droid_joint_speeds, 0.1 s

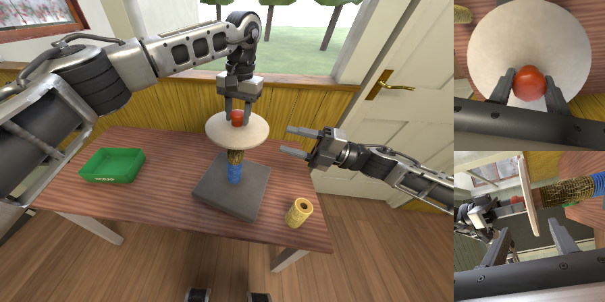R joints 38 67 -56 107 -9 34 -16, 455 -144 327, 36 93 0, 0 0 -100, 60. L joints 97 4 -84 61 -87 99 -148, 517 -3 352, 0 0 -100, 43 90 0, 45. Torso joints 425. Base. Head 3 44. Camera 122 5 601, 71 4 -70, 6 -100 0

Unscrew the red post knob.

[0.00, 0.00, 0.00, 0.00, 0.00, 0.00, 0.00, 0.46, 0.01, -0.02, -0.02, -0.04, 0.02, -0.02, 1.96, 0.94, 0.000, 0.000, 0.000, 0.00, 0.00, 0.00]
